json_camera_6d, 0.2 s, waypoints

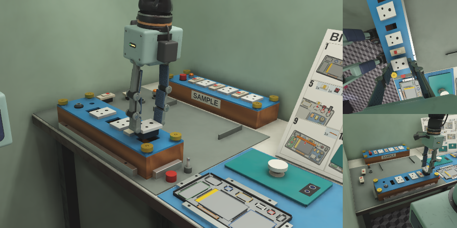R -48 7 753, -9 92 39, 73 -21 65, 51. Base. Camera 1200, 2 -92 -38
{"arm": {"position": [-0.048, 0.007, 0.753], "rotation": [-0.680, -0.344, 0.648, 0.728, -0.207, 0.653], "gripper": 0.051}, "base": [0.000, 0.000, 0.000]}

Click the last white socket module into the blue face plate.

{"arm": {"position": [-0.048, 0.010, 0.754], "rotation": [-0.679, -0.341, 0.650, 0.729, -0.209, 0.652], "gripper": 0.044}, "base": [0.000, 0.000, 0.000]}
